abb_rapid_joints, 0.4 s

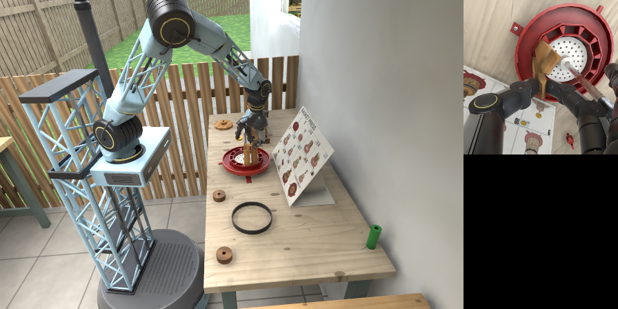R joints 21 36 53 118 -33 45 -79, 569 221 165, -7 8 -99, -64 76 10, 3, tips 0 -13 175, 30 95 176, 0 14 178, -30 95 177. Torso joints 508. Base. Camera 641 -891 829, -14 83 -54, 99 12 -6
MoveAbsJ [21.1,36.3,52.9,117.7,-32.6,45.1,-79.3], vmax, fine, tool0;
g_MoveTo 3.0;
Set_thumb [0.0,-12.7,175.4];
Set_index [30.3,94.7,175.7];
Set_middle [0.0,13.7,177.7];
Set_ring [-30.3,94.7,176.6];
Set_torso [508.0];
Set_base [0.0,0.0,0.0];

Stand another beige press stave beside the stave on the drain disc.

g_MoveTo 6.0;
Set_thumb [0.0,-14.7,175.6];
Set_index [30.3,94.8,175.6];
Set_middle [0.0,15.2,177.8];
Set_ring [-30.3,94.7,176.7];
